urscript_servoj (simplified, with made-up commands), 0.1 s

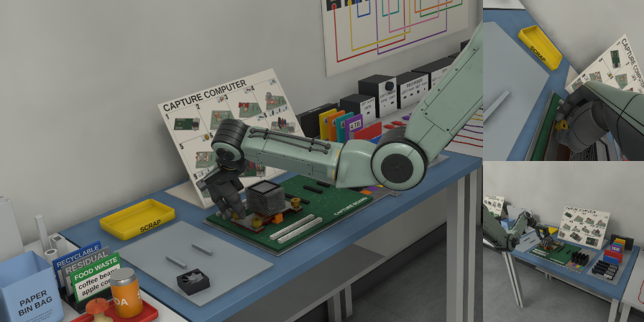R joints -29 31 70 -34 -80 32, 707 214 850, -4 -28 -96, 99 -16 0, 14, tips 14 38 148, 31 69 149, 7 74 150, -14 52 67. Torso joints 658. Base. Camera -389 1007 1493, 74 -56 -36, -63 -76 -11
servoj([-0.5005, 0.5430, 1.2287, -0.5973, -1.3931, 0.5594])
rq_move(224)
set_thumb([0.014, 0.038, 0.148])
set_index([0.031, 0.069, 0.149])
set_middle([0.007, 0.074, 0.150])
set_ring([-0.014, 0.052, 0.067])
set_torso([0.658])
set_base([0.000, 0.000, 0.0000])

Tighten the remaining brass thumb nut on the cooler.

servoj([-0.4995, 0.5450, 1.2273, -0.5982, -1.3976, 0.5586])
rq_move(221)
set_index([0.031, 0.070, 0.149])
set_ring([-0.014, 0.051, 0.068])
set_base([0.000, 0.000, 0.0003])
